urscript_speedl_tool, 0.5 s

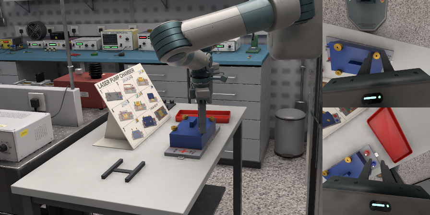R 165 511 1708, 0 100 0, 85 0 52, 33. L 128 542 1462, 0 100 0, 0 0 -100, 33. Base. Camera 633, -2 29 96, 100 5 0

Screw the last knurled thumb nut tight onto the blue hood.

speedl(in_tool([-0.001, -0.001, 0.000, 0.00, 0.00, 0.00]), a=5) # right
rq_move(189) # right
speedl(in_tool([0.000, 0.000, 0.001, 0.01, 0.00, -2.17]), a=5) # left
rq_move(189) # left
set_base([0.000, 0.000, 0.000])
